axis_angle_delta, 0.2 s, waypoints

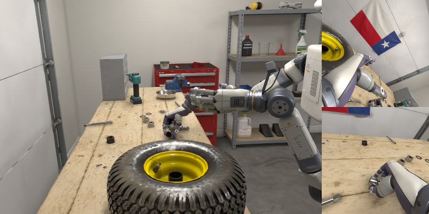R 697 -77 24, 15 43 -89, 96 -29 2, 17, tips 15 23 124, 15 66 125, 6 44 64, -10 41 57, -22 41 52. L 536 241 312, 59 -81 4, -81 -59 7, 96, tips 15 12 123, 21 -106 124, 4 -106 125, -13 -107 122, -28 -104 102. Base. Camera 564 1111 511, 14 -95 -29, -99 -14 -2

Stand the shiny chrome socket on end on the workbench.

right position: -0.1 -0.3 0.6; rotation: -0.91 -0.07 0.42 8.6; gripper: 0.2; thumb: 0.1 1.4 -0.3; index: 0.2 -1.3 -0.4; middle: 0.0 0.0 -0.1; ring: 0.0 0.1 -0.1; little: 0.0 0.0 0.0
left position: 0.0 0.0 0.0
base: 0.0 0.0 0.0
